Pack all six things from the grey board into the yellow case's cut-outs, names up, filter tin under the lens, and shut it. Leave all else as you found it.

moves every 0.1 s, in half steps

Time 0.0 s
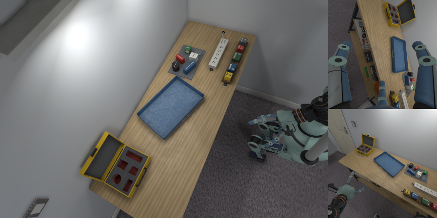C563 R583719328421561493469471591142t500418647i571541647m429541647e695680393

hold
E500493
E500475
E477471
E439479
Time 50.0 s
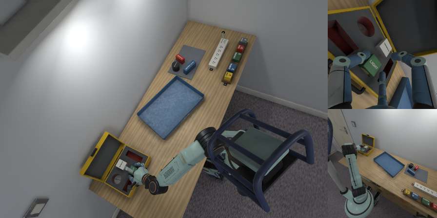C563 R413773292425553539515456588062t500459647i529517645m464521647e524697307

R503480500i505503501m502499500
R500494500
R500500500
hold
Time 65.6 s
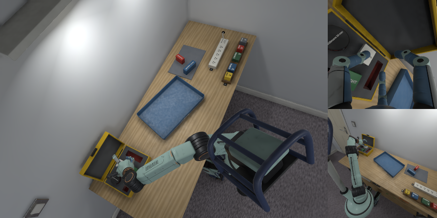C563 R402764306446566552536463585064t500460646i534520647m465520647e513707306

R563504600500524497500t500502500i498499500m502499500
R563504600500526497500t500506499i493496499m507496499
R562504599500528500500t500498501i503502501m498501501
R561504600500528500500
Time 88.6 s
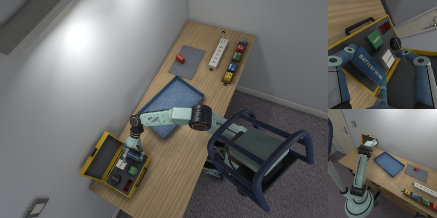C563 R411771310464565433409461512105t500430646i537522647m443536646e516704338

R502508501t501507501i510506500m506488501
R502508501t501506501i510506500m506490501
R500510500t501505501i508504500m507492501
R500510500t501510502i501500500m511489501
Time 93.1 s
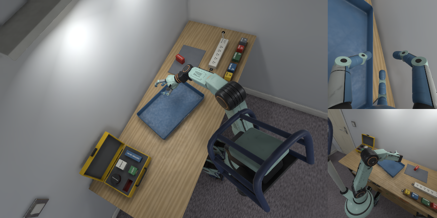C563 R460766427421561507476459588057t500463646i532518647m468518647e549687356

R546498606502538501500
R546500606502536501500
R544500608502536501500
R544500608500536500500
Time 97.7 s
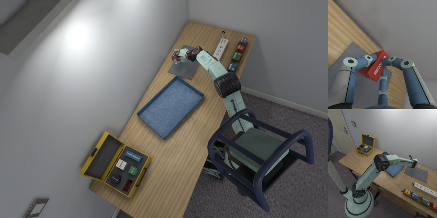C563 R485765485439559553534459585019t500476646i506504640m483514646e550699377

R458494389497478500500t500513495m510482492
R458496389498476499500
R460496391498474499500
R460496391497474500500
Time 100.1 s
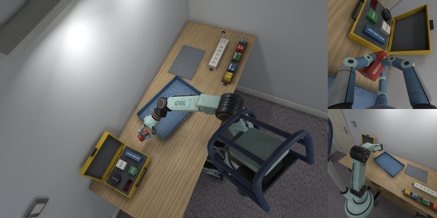C563 R431760337435560453425463555020t500475647i505503639m481512646e545684339

R456494392499472502500
R456496392498472499500
R454496391498472499500
R454496391499474502500
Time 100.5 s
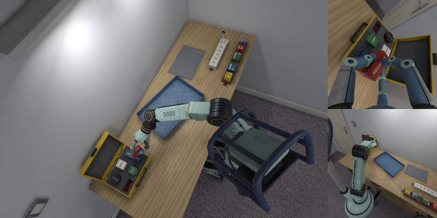C563 R421759313447561441415464539020t500475647i505503639m481512646e536689337

R457496391499476502500
R457496391497478500500
R457496391497478500500
R456498392499480502500
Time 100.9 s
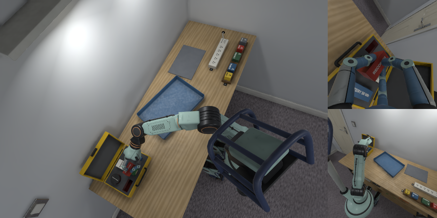C563 R412758288458560432410464524020t500475647i505503639m481512646e524696332

R457504396499482502500
R468526415499484502500
R477548443499490502500
R487554472497494500500
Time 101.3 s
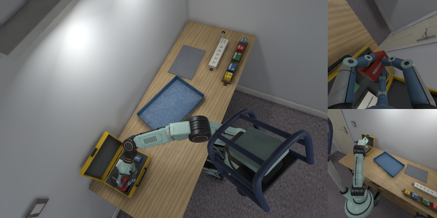C563 R406765272465560428408464514020t500475647i505503639m481512646e513705325

R496544492
R502526501
hold
hold
hold
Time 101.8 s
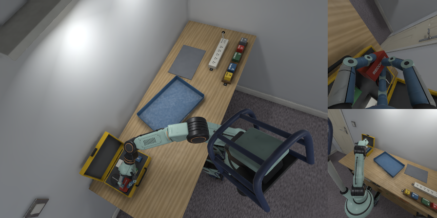C563 R406770272465559427408464514020t500475647i505503639m480512646e511708325

R499500502502500501500
hold
R500500500
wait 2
R500500500499500502500t501515494m510483492
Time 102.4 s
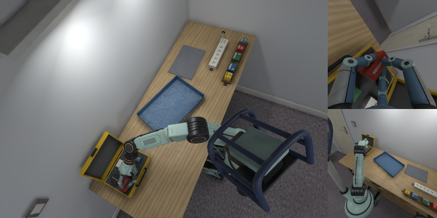C563 R406770272465560428408463514020t500475647i505503639m480512646e511708325

R501502498492502507500
R503502497486504512500
R503504500487504510500
R502508501491502505500
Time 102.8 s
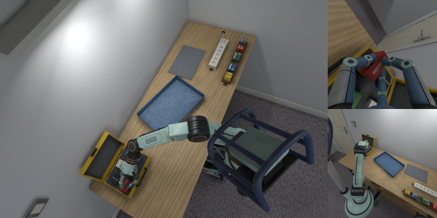C563 R406770271460552424411459519020t500476647i505503639m479511647e512707326

R500510503
R500508503
R502504504t501515494m513485492
R503504505504500498500
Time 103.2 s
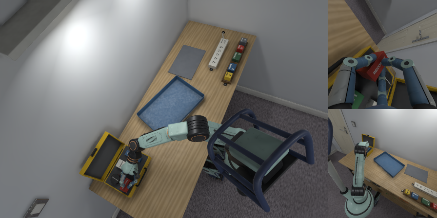C563 R406772272460550423411459520020t500476646i505503639m479511647e511707326

R502506501508500496500
R498508496511500493500
R497510495511500493500
R498512496509500495500
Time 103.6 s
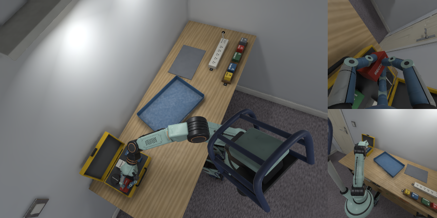C563 R406773271462556427410461517019t500478646i505503639m479513647e511707325

R498512496508500496500
R498516496t501511495i499501500m514481490
R500500500500500500500
R501498498
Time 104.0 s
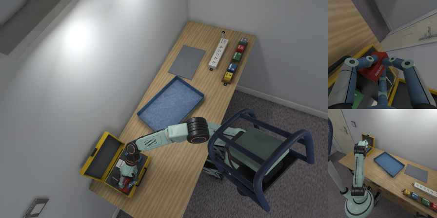C563 R406773271462559428409462517020t500480645i505505639m477514648e511708324

Rt501509496i500499500m516481490
hold
hold
R500502500
R500502500501500498500
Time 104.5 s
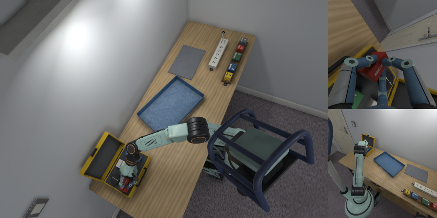C563 R406773271462558428409461516020t500479645i505504639m477514647e511707324

R498498499m517482490
R498494499
R498490499
R498488499
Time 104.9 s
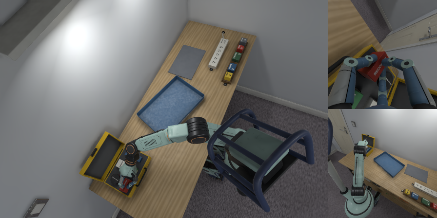C563 R405772271463559429409462516020t500478646i505504639m478513647e511708324

R497492500
hold
hold
R500498500
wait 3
R500502500
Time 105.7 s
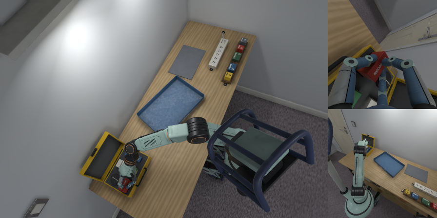C563 R405771271463559429409462516020t500478646i505504639m478513647e511708324

R502504501t500511496m517484490
R502504501
R499504502
R499504502502498501500
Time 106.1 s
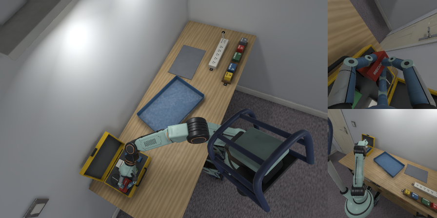C563 R405772271462559429409462516020t500477646i505504639m480513647e510708324

R499506502
R501506498502500504500
R504510498503502505500m513483491
R505512497505502507500
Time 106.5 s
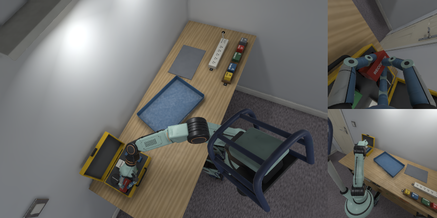C563 R405773271461559429410459515019t500476647i506503639m483514646e511707324

R504514498505500507500m510482492
R503516497505500507500
R497500500500500500500
R493498502500500497500i496501499m507482493
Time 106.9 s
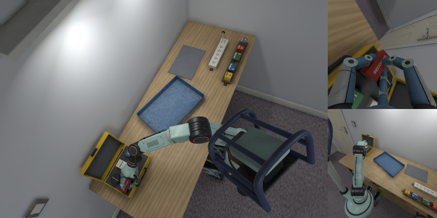C563 R406773270458559431412455515020t500475647i507503640m484513645e512706324

hold
Ri499500500m507482493
hold
hold
R501500498502500501500
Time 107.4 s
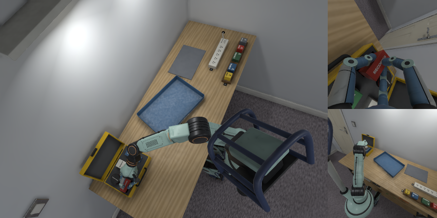C563 R406773271459559431412456515020t500475647i506504640m483513646e512706324

R501498498
R505496497
R509496495t501515494i499499500
R511498496
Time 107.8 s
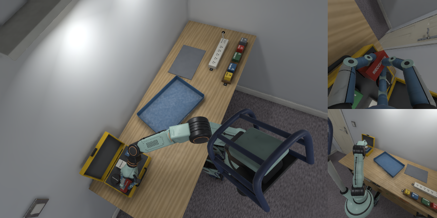C563 R407773270458559431412455514020t500475647i506504640m481512646e513705324

R510498498
R507500498
Rt501516493
hold
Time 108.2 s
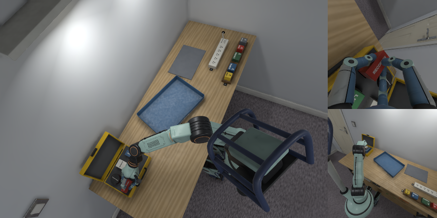C563 R408773270458559431412455515019t500476647i505503640m482513646e514704324

hold
R501502498
R501504498
R500508500498500496500
R499510502496500492500
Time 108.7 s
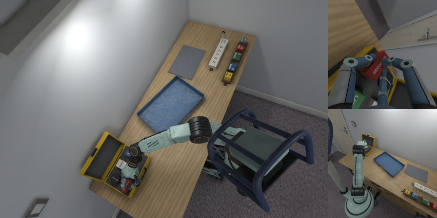C563 R407774270459559431411456515019t500476647i506503640m482513646e513704324

R497510503496500489500
R496510502494500488500
R496510502494500488500t501515494m508482493
R496510502496498489500
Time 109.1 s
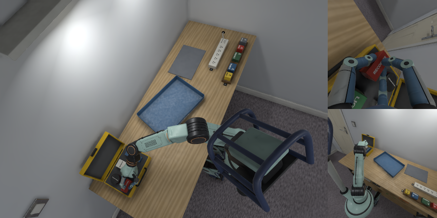C563 R406776270464560429408464516019t500476647i506503640m482513646e510708324

R497510500496498492500
R498512499
R500512500
R502512501
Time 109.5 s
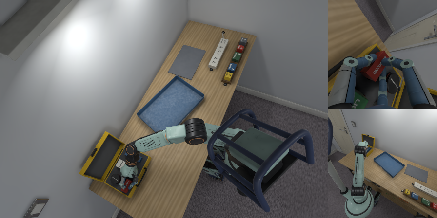C563 R406778270466560428407466516019t500476647i505503640m481513646e508710324

R502512501
R501512498t501514494
R501508498
hold
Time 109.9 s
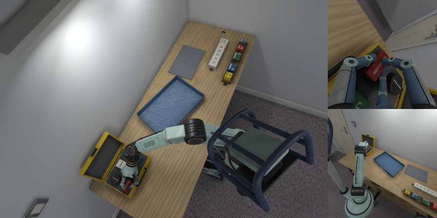C563 R406780270466560428407466516019t500476647i505503640m481513646e508711324

hold
Rt501511496m509488495
R500498497t500504499m503495499
R500494497t500499500i501500500m499500500
R501488498t500497500i503502501m497501500
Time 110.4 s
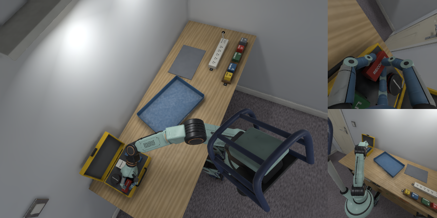C563 R406780270466560428407466516022t500475647i506503640m479514647e508711324

R500478500t500495500i505503501m496502500
R500470503t500491499i515509504m492504499
R502466504t500494500i517510505m492503500
R503468505i515509505m496501500
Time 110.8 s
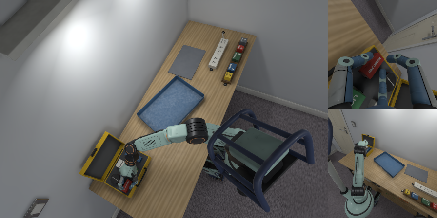C563 R406773271466560428407466516043t500467647i520511644m472517647e509709324

R502480504i510506503
Rt500501500
R500500500i503502501m500499500
hold
R500498500
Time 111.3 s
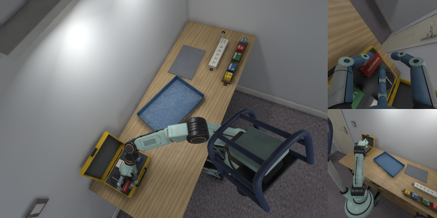C563 R407771271466560428407466516048t500468647i527516647m472516647e510708324

R500490500e500492500
R500476500i501500500e501476498
R500460500e501462498
R500450500e501456498
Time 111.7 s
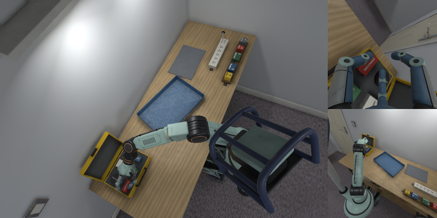C563 R407764271466560428407466516049t500468647i528516647m472516647e511703324

R500448500e501458498
R499456502e501460498
R499460502e498460499
R498462499e498458499
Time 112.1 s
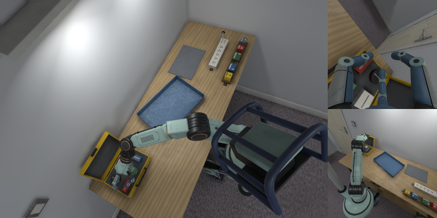C563 R406754271466560428407466516049t500468647i528516647m472516647e511694324

R500462500e498456499
R500470500e497458500
R500488500e497476500
hold
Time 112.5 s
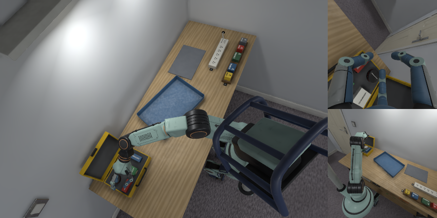C563 R406750271466560428407467516049t500468647i528516647m472516647e510686324

hold
hold
hold
R488490521507506501500t500497500i503502500m498501500
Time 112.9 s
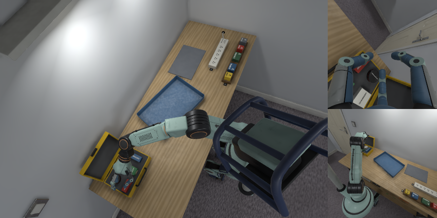C563 R406750272465561429407466516049t500468647i528516647m472516647e510686324

R475480544516514503500t500485500i513508500m487507500
R463474562528526507500t500480500i517510500m483510500
R456470570539534509500m485509500
R455468572545540511500
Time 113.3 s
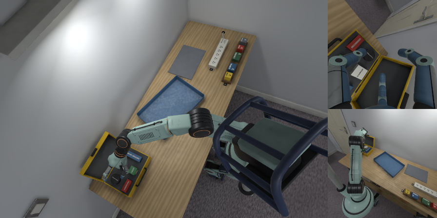C563 R397744286450572453414457526085t500449647i543525647m456525647e513683324

R459470567545540511500
R461472558542540511500i502501500
R462474557542538511500
R458474561545540511500
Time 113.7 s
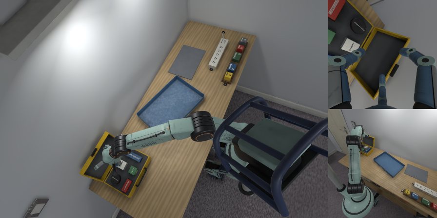C563 R388738301436576493426441533089t500447647i546526647m454526647e514682320

R455474566545540511500
R453476568542538511500
R457486563535532510500
R472508541523522506500
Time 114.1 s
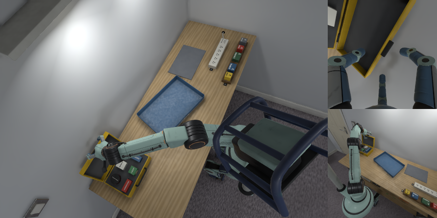C563 R379734316434569529439427532090t500447647i546526647m454527647e507691314

R487528520513512503500
R495524506
hold
hold
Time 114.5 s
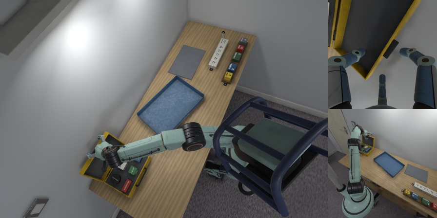C563 R378738317434567534441426531090t500447647i546526647m454526647e504695313

hold
hold
R485508509
R472516519502500501500
R472526519
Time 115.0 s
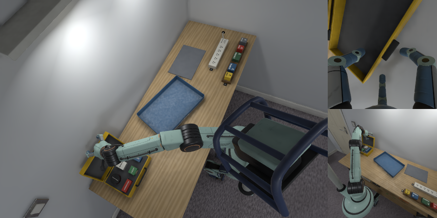C563 R374740320434567535441425531090t500447647i546526647m454526647e501699313

R482528509
R503520497
R523508488
R542492477500500503500
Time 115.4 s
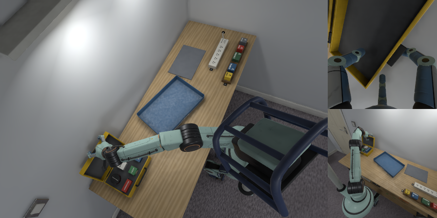C563 R376744319433566535441425531090t500447647i546527647m454526647e502699313

R554484471500500503500
R562484468502500501500
R567488464502500501500
R567496464502500501500
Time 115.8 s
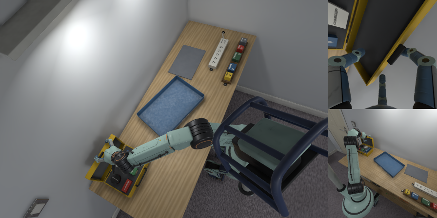C563 R389741311432564535443423530090t500447647i546527647m454526647e512685313

R567502464502500501500
R566508466502500501500
R564514465502500501500i500498500
R559514458
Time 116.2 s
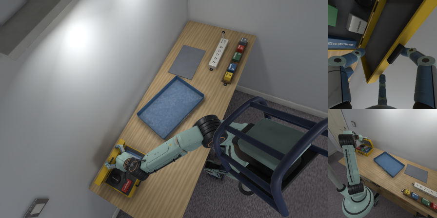C563 R404743303430562536445422529090t500447647i546526647m454526647e522676312

R553514453i500499500
R546522452498502496500
R542532454497500495500
R538548466496500492500i500501500
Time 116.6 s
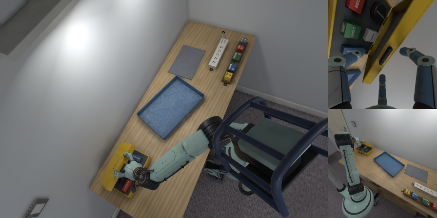C563 R414749293432564535443424530090t500447647i546526647m454527647e526673309

R532558479496500492500
R524562486497500495500
R519560489497500495500
R516556493
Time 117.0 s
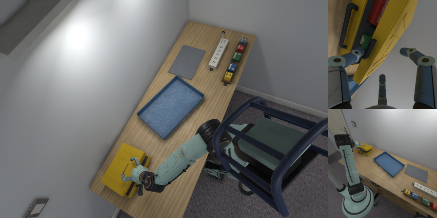C563 R419762290435568533440427532091t500446647i546527647m454527647e525675307

R511550496498500496500
R507544498498500496500
R504538498498500496500t500502499
R504530498498500496500
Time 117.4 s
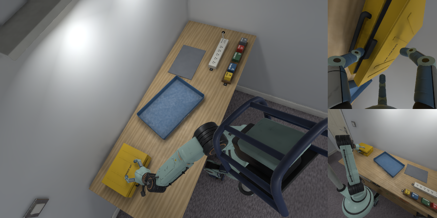C563 R421772290437570533438429532091t500446647i546527647m454526647e522677305

R505524497
R511516496498500499500
R518504491
R527488486
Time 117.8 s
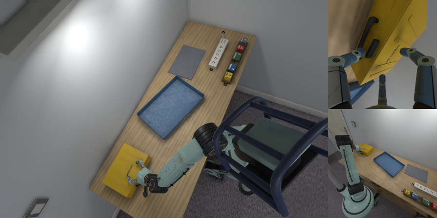C563 R424774288437571532437430533090t500448646i546527647m454526647e521678305

R536472480t500500501
R543454478
R543444478
R540436479
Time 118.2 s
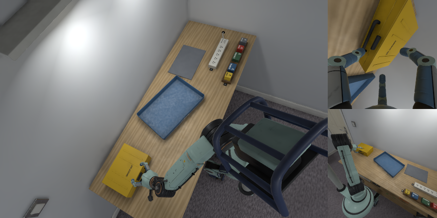C563 R433763283437571532437429533090t500448647i546527647m454527647e529672306

R533434481
R527444486
R519460489
R509480495
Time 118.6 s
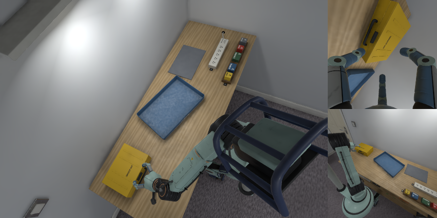C563 R438752280437571532437430533090t500448647i546527647m454527647e537667308

hold
hold
hold
hold
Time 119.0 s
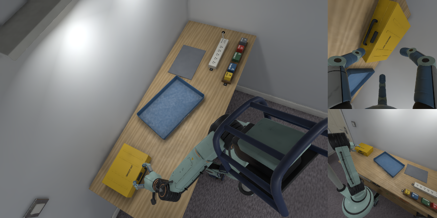C563 R438752280437571532437430533090t500448647i546527647m454527647e537666308

hold
hold
hold
hold
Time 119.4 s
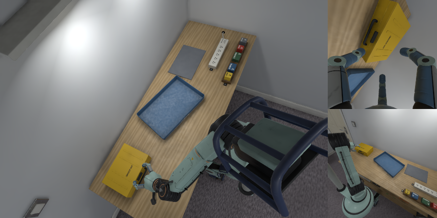C563 R438752280437571532437430533090t500448647i546527647m454527647e537666308

done
